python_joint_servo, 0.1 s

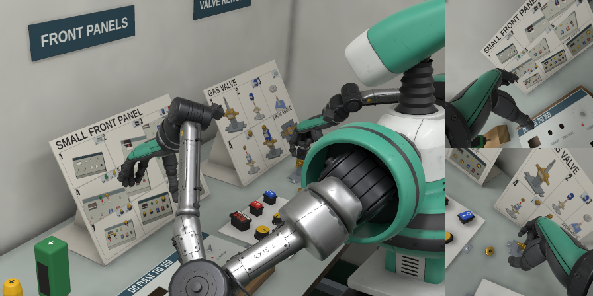R joints 113 94 -116 130 -120 51 -141, 440 -320 101, 1 0 -100, 99 10 1, 33, tips 15 14 124, 15 80 125, 6 44 74, -10 41 63, -22 39 59. L joints 39 51 -12 129 48 -101 37, 469 249 210, 0 0 -100, -100 0 0, 96, tips 15 12 123, 21 -106 124, 4 -106 125, -13 -107 122, -28 -104 102. Torso joints 236. Base. Camera -283 1006 779, 56 -72 -41, -78 -62 4
right.servo_j([1.978, 1.645, -2.030, 2.261, -2.102, 0.896, -2.453])
right.gripper.move(0.033)
right.move_thumb(0.015, 0.014, 0.124)
right.move_index(0.015, 0.080, 0.125)
right.move_middle(0.006, 0.044, 0.074)
right.move_ring(-0.010, 0.041, 0.063)
right.move_little(-0.022, 0.039, 0.059)
left.servo_j([0.681, 0.882, -0.216, 2.248, 0.838, -1.764, 0.645])
left.gripper.move(0.096)
left.move_thumb(0.015, 0.012, 0.123)
left.move_index(0.021, -0.106, 0.124)
left.move_middle(0.004, -0.106, 0.125)
left.move_ring(-0.013, -0.107, 0.122)
left.move_little(-0.028, -0.104, 0.102)
torso.move(0.236)
base.move(0.000, 0.000, 0.000)

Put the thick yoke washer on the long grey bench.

right.servo_j([2.003, 1.644, -1.965, 2.150, -1.951, 0.909, -2.617])
right.move_thumb(0.015, 0.013, 0.124)
right.move_middle(0.007, 0.044, 0.073)
right.move_ring(-0.010, 0.041, 0.065)
right.move_little(-0.021, 0.039, 0.059)
left.servo_j([0.682, 0.882, -0.218, 2.247, 0.837, -1.765, 0.645])
